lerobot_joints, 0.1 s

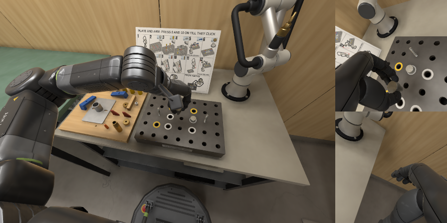R joints 65 114 -33 130 95 -70 37, 348 -422 241, 0 0 -100, 99 -17 0, 96, tips 15 -12 123, 21 106 124, 4 106 125, -13 107 122, -28 104 102. L joints 94 40 -73 127 69 -77 46, 423 44 150, -1 0 -100, -75 66 1, 17, tips 16 -29 124, 24 -60 125, 6 -62 126, -10 -43 56, -22 -42 51. Torso joints 182. Base. Head 12 44. Camera 153 16 495, 58 15 -80, 20 -98 -4
{"right_j1.pos": 64.8, "right_j2.pos": 113.8, "right_j3.pos": -32.5, "right_j4.pos": 129.7, "right_j5.pos": 94.9, "right_j6.pos": -69.6, "right_j7.pos": 37.0, "right_grip.pos": 100, "right_thumb_x.pos": 15.0, "right_thumb_y.pos": -12.0, "right_thumb_z.pos": 123.1, "right_index_x.pos": 21.1, "right_index_y.pos": 105.6, "right_index_z.pos": 124.2, "right_middle_x.pos": 4.0, "right_middle_y.pos": 106.3, "right_middle_z.pos": 125.3, "right_ring_x.pos": -12.5, "right_ring_y.pos": 106.7, "right_ring_z.pos": 121.6, "right_little_x.pos": -28.1, "right_little_y.pos": 104.4, "right_little_z.pos": 102.2, "left_j1.pos": 94.1, "left_j2.pos": 39.7, "left_j3.pos": -72.8, "left_j4.pos": 126.9, "left_j5.pos": 69.1, "left_j6.pos": -77.2, "left_j7.pos": 45.5, "left_grip.pos": 17, "left_thumb_x.pos": 15.7, "left_thumb_y.pos": -29.4, "left_thumb_z.pos": 124.4, "left_index_x.pos": 24.0, "left_index_y.pos": -59.9, "left_index_z.pos": 125.1, "left_middle_x.pos": 6.0, "left_middle_y.pos": -62.0, "left_middle_z.pos": 125.6, "left_ring_x.pos": -10.1, "left_ring_y.pos": -43.4, "left_ring_z.pos": 55.6, "left_little_x.pos": -22.0, "left_little_y.pos": -42.4, "left_little_z.pos": 51.0, "t1.pos": 181.7, "forward.pos": 0.0, "left.pos": 0.0, "turn_left.pos": 0.0, "pan.pos": 12.0, "tilt.pos": 44.0}

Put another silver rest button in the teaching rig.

{"right_j1.pos": 64.9, "right_j2.pos": 113.8, "right_j3.pos": -32.4, "right_j4.pos": 129.6, "right_j5.pos": 95.0, "right_j6.pos": -69.6, "right_j7.pos": 37.0, "right_grip.pos": 100, "right_thumb_x.pos": 14.9, "right_thumb_y.pos": -12.0, "right_thumb_z.pos": 123.1, "right_index_x.pos": 21.1, "right_index_y.pos": 105.6, "right_index_z.pos": 124.3, "right_middle_x.pos": 3.9, "right_middle_y.pos": 106.3, "right_middle_z.pos": 125.3, "right_ring_x.pos": -12.6, "right_ring_y.pos": 106.7, "right_ring_z.pos": 121.6, "right_little_x.pos": -28.2, "right_little_y.pos": 104.3, "right_little_z.pos": 102.2, "left_j1.pos": 93.4, "left_j2.pos": 29.9, "left_j3.pos": -75.9, "left_j4.pos": 126.6, "left_j5.pos": 63.0, "left_j6.pos": -79.4, "left_j7.pos": 53.6, "left_grip.pos": 2, "left_thumb_x.pos": 16.4, "left_thumb_y.pos": -47.1, "left_thumb_z.pos": 119.3, "left_index_x.pos": 21.9, "left_index_y.pos": -51.4, "left_index_z.pos": 122.5, "left_middle_x.pos": 6.2, "left_middle_y.pos": -52.3, "left_middle_z.pos": 121.7, "left_ring_x.pos": -10.3, "left_ring_y.pos": -43.7, "left_ring_z.pos": 55.4, "left_little_x.pos": -21.5, "left_little_y.pos": -41.9, "left_little_z.pos": 51.4, "t1.pos": 181.1, "forward.pos": 0.0, "left.pos": 0.0, "turn_left.pos": 0.0, "pan.pos": 11.9, "tilt.pos": 44.0}
